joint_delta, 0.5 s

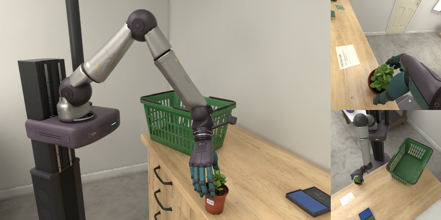R joints -10 49 4 95 -65 49 160, 599 -8 96, 32 0 -95, -1 -100 0, 94, tips 15 -8 124, 21 101 125, 4 102 125, -12 102 121, -27 97 106. Torso joints 840. Camera 713 -664 527, -38 88 -28, 92 40 0

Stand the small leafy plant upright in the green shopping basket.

R493548488470488485520477t500513500i500489500m500490500r500490500l499489503
